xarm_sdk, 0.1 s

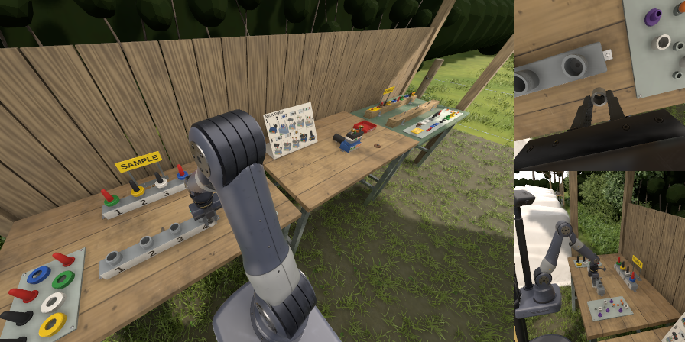R 444 54 951, 0 0 -100, 0 -100 0, 28. Base. Camera 11 108 1579, 62 -41 -67, -55 -84 0
arm.set_servo_cartesian([443.7, 54.0, 950.8, 179.8, 0.0, 0.1])
arm.set_gripper_position(214)
base.move(0.0, 0.0, 0.0)

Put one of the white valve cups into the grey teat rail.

arm.set_servo_cartesian([453.3, 106.3, 960.7, 180.2, 0.1, 0.1])
arm.set_gripper_position(149)
base.move(-0.1, -0.1, 0.0)
